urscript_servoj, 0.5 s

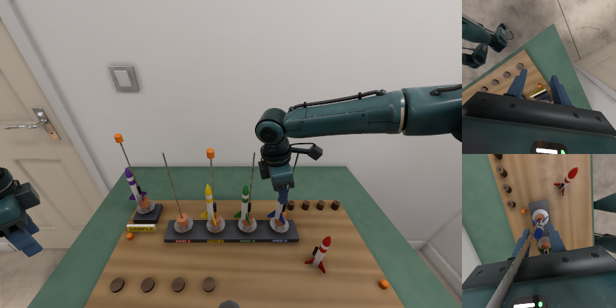R joints 109 24 -116 95 100 -84 -25, 471 -141 198, 0 -24 -97, -100 -1 0, 34. L joints 96 89 -90 123 93 -97 -11, 327 393 228, -3 3 -100, 71 70 0, 47. Torso joints 412. Base. Head 0 35. Camera 118 -1 577, 82 -1 -57, -1 -100 0
servoj([1.8995, 0.4195, -2.0311, 1.6537, 1.7494, -1.4597, -0.4410]) # right
rq_move(176) # right
servoj([1.6744, 1.5560, -1.5713, 2.1501, 1.6219, -1.6969, -0.1966]) # left
rq_move(146) # left
set_torso([0.412])
set_base([0.000, 0.000, 0.0000])
set_head([-0.0084, 0.6108])

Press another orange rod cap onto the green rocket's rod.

servoj([2.0218, 0.4138, -1.9604, 1.5984, 1.8697, -1.5955, -0.4734]) # right
servoj([1.6751, 1.5554, -1.5708, 2.1490, 1.6226, -1.6978, -0.1972]) # left
set_base([0.000, 0.000, 0.0001])
